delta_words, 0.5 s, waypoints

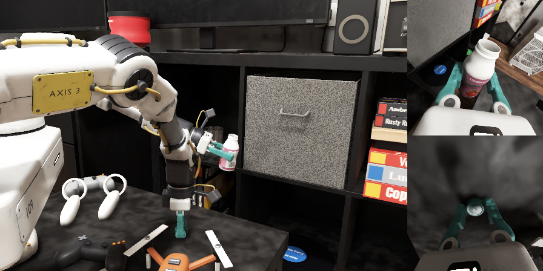R -53 437 719, 0 100 -1, -1 -1 -100, 32. L 75 297 883, 92 38 -13, -14 0 -99, 39. Camera 462, 0 27 96, 100 -1 0

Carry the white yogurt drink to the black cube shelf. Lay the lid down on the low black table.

R right 1 down 10 near 1 tipaway 0 open 16 L left 49 up 12 away 120 tipaway 4 ccw 23 tipleft 1 close 39
